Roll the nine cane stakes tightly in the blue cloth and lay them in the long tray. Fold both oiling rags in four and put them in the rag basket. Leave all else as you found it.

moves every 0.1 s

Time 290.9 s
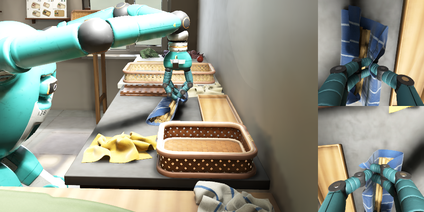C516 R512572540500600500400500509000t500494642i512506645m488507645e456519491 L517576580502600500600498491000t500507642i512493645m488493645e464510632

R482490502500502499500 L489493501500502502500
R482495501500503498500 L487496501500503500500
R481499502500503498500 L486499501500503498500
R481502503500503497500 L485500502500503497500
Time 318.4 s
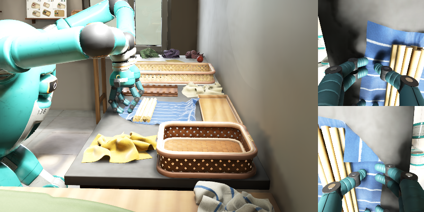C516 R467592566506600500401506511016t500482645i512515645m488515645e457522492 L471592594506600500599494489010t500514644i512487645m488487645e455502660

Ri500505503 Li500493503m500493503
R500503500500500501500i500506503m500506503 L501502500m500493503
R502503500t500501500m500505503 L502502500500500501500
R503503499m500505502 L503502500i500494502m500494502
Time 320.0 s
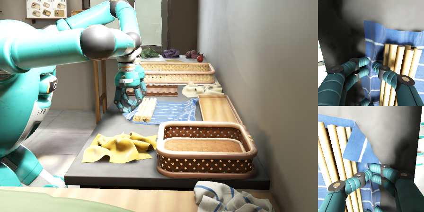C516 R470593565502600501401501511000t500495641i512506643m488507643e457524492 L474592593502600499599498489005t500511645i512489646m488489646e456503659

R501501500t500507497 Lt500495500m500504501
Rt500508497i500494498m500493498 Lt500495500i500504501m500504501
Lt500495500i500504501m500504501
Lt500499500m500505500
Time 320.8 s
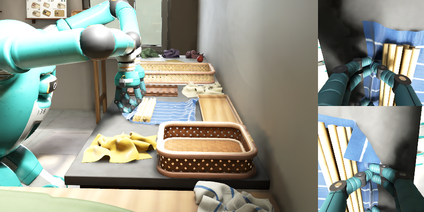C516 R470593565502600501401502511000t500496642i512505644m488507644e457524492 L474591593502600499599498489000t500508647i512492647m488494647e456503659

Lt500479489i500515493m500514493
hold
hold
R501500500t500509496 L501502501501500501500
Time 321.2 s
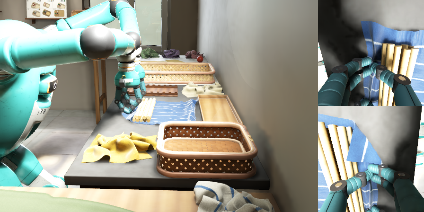C516 R470593565502600501401502511000t500497642i512502643m488507644e457524492 L474591593502600499599498489000t500507646i512493647m488495647e456503659

R502498499i500496499 L501500501
R502496499499500501500 L502497501
R502493499i500495498m500490496 L502494501500500501500
R502491499t500508496i500493497 L502492500
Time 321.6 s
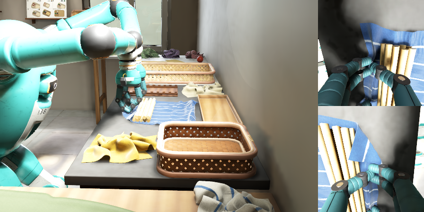C516 R471591565501600500401501511000t500499641i512503644m488504644e457523492 L475591593501600500599499489000t500506646i512493647m488495647e456503659

R503491500 L503491499
R503492500500500501500t500508496 L503491499
R503492500m500493497 L503491500500500501500
R503491500 L503491500
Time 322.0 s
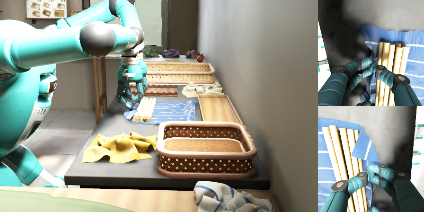C516 R472587565500600500401500511000t500499642i512503644m488503644e457521492 L476586593500600500599500489000t500506646i512493647m488495647e455502659

R503491500 L503491499
R503492500 L503492499
R503492499 L503492500
R503492499 L503492500
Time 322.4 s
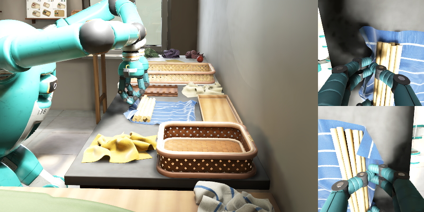C516 R474583565500600500401500511000t500499642i512503644m488503644e457520492 L478583593500600500599500489000t500506646i512493647m488495647e455501659

R503493500t500501500i500498500m500499500 L503493500
R503494500t500495502i500503502m500504502 L504493500
R503493500t500495502i500504502 L504493500
R503493500i500503501 L503494499
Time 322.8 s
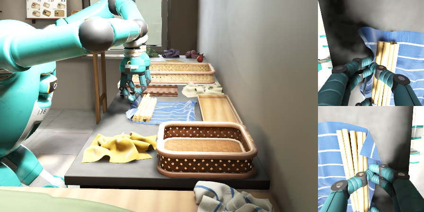C516 R475580565500600500401500511000t500496643i512504645m488505645e457519492 L479579593500600500599500489000t500506646i512493647m488495647e454500659

R503494499e498493499 L503494499
R502496499t500499500i500500501e499495501 L502495500
R502498500t500506497i500495498m500495498 L501497500
Rt500512493i500490495m500490495
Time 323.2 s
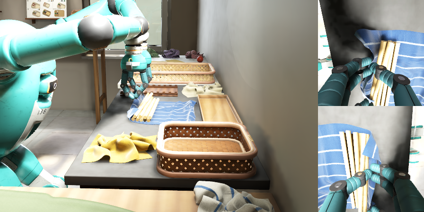C516 R476578564500600500401500511000t500495643i512506646m488506646e456517493 L480577593500600500599500489000t500506646i512493647m488495647e454499659

R500500500t500513494i500489495m500489495
Rt500507497i500494497m500494497
Rt500500501i500499500m500499500
Rt500496502i500502501m500503501
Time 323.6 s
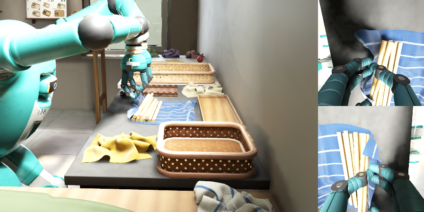C516 R476578564500600500401500511000t500497643i512504645m488504645e456517493 L480577593500600500599500489000t500506646i512493647m488495647e454499659

Ri500502501
R500500500500499500500
R500500500500497501500
R499501499500494502500
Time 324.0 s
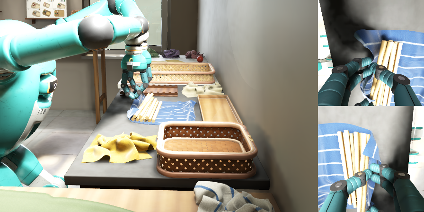C516 R476578564499600500400499509000t500494644i512506646m488506646e456517493 L480577593500600500599500489000t500506646i512493647m488495647e454499659

R499501498499490503500t500498501i500502501m500501501
R499501498499486503500t500495502i500504501m500503501
R499502499499484504500t500494502i500505501m500504501
R498502498498484504500t500494500i500505500m500505500
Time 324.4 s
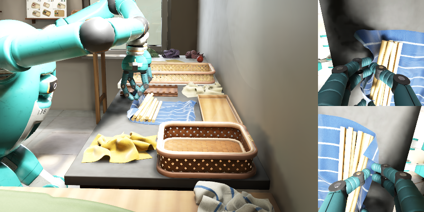C516 R475579563494600497401494486003t500489646i512509647m488509647e457519493 L480577593500600500599500489000t500506646i512493647m488495647e454499659

R498502498498484504500t500496500
R499502498498484504500t500497500i500504500m500504500e502502506
R499502498498484505500t500498500
R498502498498484505500t500497500i500503500m500503500
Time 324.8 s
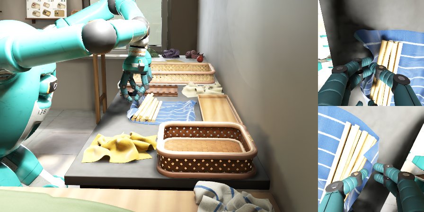C516 R475580562489599493408487463010t500486645i512513647m488513647e458520495 L480577593500600500599500489000t500506646i512493647m488495647e454500659

R498502498498484504500
R498502498498484504500t500497500i500503500m500503500
R499501498499484504500i500502500e501501504
R499502498499485504500t500497500i500503500m500503500
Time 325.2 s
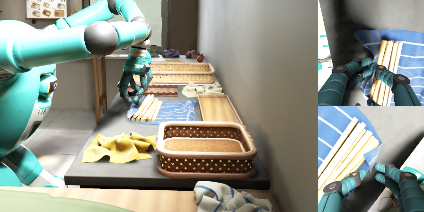C516 R474581561485598488419481444016t500483645i512516647m488516646e459522498 L480577593500600500599500489000t500506646i512493647m488495647e454499659

R499502498498485504500t500498500
R498504498498487503500
R499506499499490502500
R500508500499493502500
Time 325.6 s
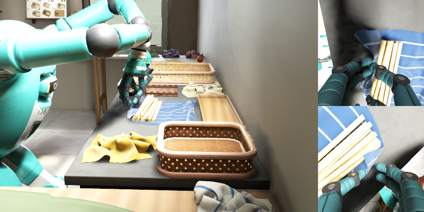C516 R473582561484597483433476430019t500481645i512518647m488518646e459523500 L480577593500600500599500489000t500506646i512493647m488495647e454500659

R500509500
R500510500499498501500
R499510499
R499508498500499500500e500499500
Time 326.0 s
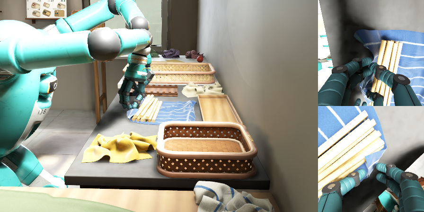C516 R473587560483597481436474428019t500481645i512518647m488518646e460526501 L480577593500600500599500489000t500506646i512493647m488495647e454500659

R498505497e499497497
R497502496e499499495
R497502494e499503493
R497501495e499501494
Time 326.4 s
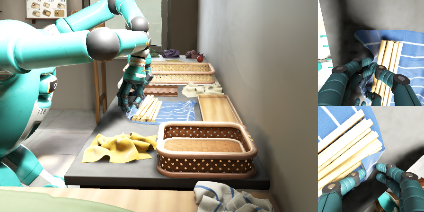C516 R472588558483597481436475427019t500481645i512518647m488518646e460526499 L480577593500600500599500489000t500506646i512493647m488495647e454499659

R497500496e499499496
R498501497499500500500
hold
hold
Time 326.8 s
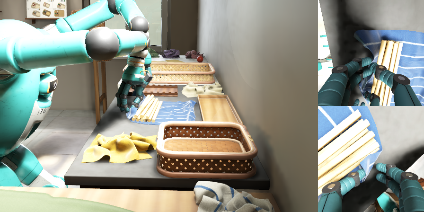C516 R471588557483597480436474427019t500481645i512518647m488518646e459525498 L480577593500600500599500489000t500506646i512493647m488495647e454499659

hold
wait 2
Rt500501500i500499500
R500500501501500500500t500502500i500498500m500498500
R501501501502500499500t500504499i500497499m500497499
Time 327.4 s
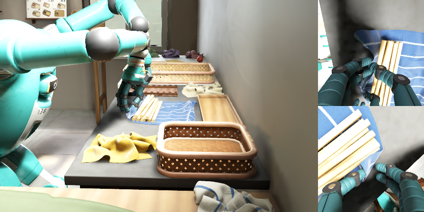C516 R471588558483597481436475427018t500482645i512517647m488518646e459526498 L480577593500600500599500489000t500506646i512493647m488495647e454499659

R501501501502500498500t500503500i500497500m500497500
R501501501502500498500t500503499i500498499
R501502502503500498500t500507498i500495499m500495499
R501502502503500498500t500501500i500499500m500499500
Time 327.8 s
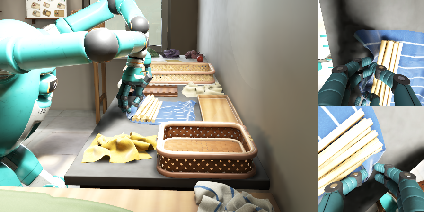C516 R472589558486598485436480426008t500488644i512513646m488513646e459526496 L480577593500600500599500489000t500506646i512493647m488495647e454499659

R502501501503500497500t500503499i500498499m500497499
R502501501503500497500t500500502i500499501m500499501
R501502501502500498500t500502501i500497501m500497501
R500502501502500499500t500502501m500497501
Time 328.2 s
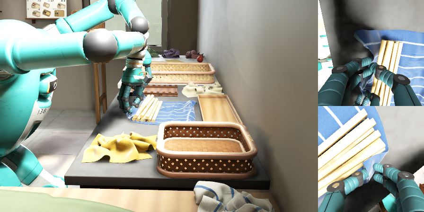C516 R472590559490599489435485426005t500489645i512511646m488512647e458526494 L480577593500600500599500489000t500506646i512493647m488495647e454499659

R500501501501500499500t500504500i500496500m500495500
Rt500504500i500495500m500495500
Rt500504500i500495500m500495500
Rt500504500i500495500m500495500
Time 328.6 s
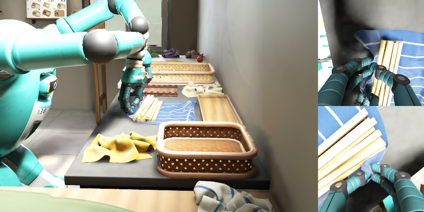C516 R472590559491599489435486426000t500492646i512508647m488507647e458527494 L480577593500600500599500489000t500506646i512493647m488495647e454499659

Rt500505500i500494500m500494500
Rt500506499i500493499m500493499
Rt500504498i500496498m500496498
Rt500511495i500490496m500490496
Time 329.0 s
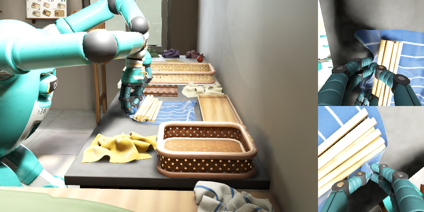C516 R472590559491599489435486426000t500492647i512507648m488505648e458526494 L480577593500600500599500489000t500506646i512493647m488495647e454499659

Rt500518491i500485493m500486493
Rt500521489i500483492m500484492
hold
hold
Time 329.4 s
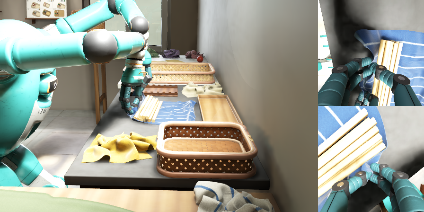C516 R472590559491599489435486426000t500494646i512506648m488502647e458526494 L480577593500600500599500489000t500506646i512493647m488495647e454499659

R500499499501502499500
R499499498502505499500
R498498496502509498500 L500501500
R497497495502513497500
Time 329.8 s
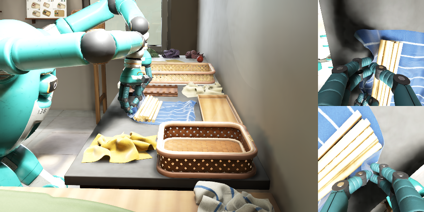C516 R472589558492599492429488430000t500494646i512506648m488502647e458526491 L480578593500600500599500489000t500506646i512493647m488495647e454499659

R496496494503515496500 L500502500
R496496493503515496500t500519490
R496496493503516496500 L500502500
R496496494502516496500
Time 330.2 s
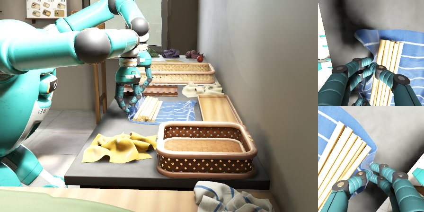C516 R470587555497600498413497452000t500494646i512507648m488502647e455525485 L480578593500600500599500489000t500506646i512493647m488495647e454500659

R497495494502516497500e495494489 L500501500
R498495493502516498500e494492491
R500495493501516499500
R501494493500516500500
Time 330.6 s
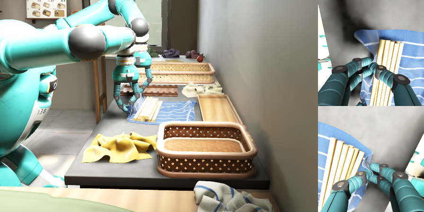C516 R470585552500600500403500474000t500494646i512507648m488502647e453523480 L480579593500600500599500489000t500506646i512493647m488495647e454500659

R502494493500516500500 L500500500
R503494493500516499500
R503494493500514500500
R503494495500512500500
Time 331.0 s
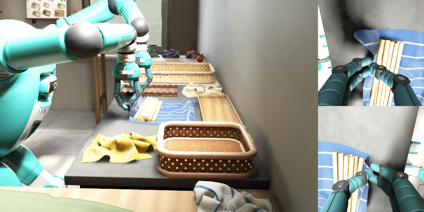C516 R471583549500600500400500497000t500494646i512507648m488501647e451521478 L480579593500600500599500489000t500506646i512493647m488495647e454500659

R503494496500510500500 L500499500
R504494497500507500500 L500498500
R505494498500504500500 L500497500
R505493499500503500500
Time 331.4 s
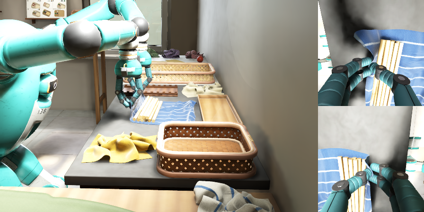C516 R473580548500600500400500506000t500494646i512507648m488501647e450520477 L480578592500600500599500489000t500506646i512493647m488495647e454500659

R505493499500503500500 L501498500
R505494499500503500500 L501498500
R504496499
R502497500500502500500 L500499500
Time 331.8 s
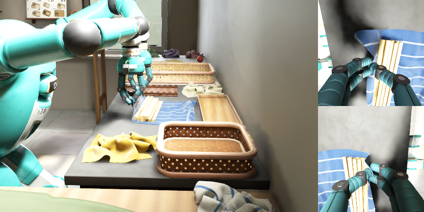C516 R475577548500600500400500510000t500494646i512507648m488501647e450519477 L480577592500600500599500489000t500506646i512493647m488495647e454499659

hold
R500500500
hold
hold
